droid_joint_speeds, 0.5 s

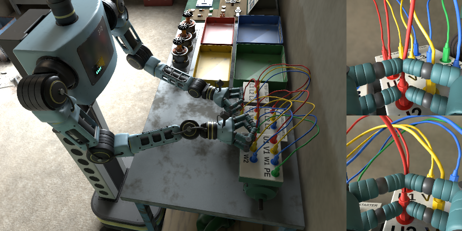R joints 9 -3 -18 90 -56 -16 146, 641 -98 208, 100 9 1, 9 -100 -1, 0, tips 19 -4 109, 19 6 108, -19 10 107, -19 -10 107. L joints 5 13 -22 78 9 11 89, 604 123 99, 94 -34 0, -34 -94 -10, 0, tips 19 4 108, 19 -7 108, -19 -11 107, -19 9 107. Torso joints 782. Base. Camera 539 -645 894, -20 63 -75, 97 20 -9

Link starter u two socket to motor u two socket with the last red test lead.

[0.02, 0.10, -0.09, 0.07, 0.10, -0.11, 0.00, 1.00, 0.000, -0.006, 0.007, 0.000, 0.006, 0.012, 0.000, 0.004, 0.008, 0.000, -0.005, 0.012, -0.03, 0.01, 0.02, 0.11, 0.00, -0.07, -0.01, 1.00, 0.000, 0.007, 0.008, 0.000, -0.005, 0.011, 0.000, -0.006, 0.010, 0.000, 0.003, 0.010, -0.001, 0.000, 0.000, 0.000]
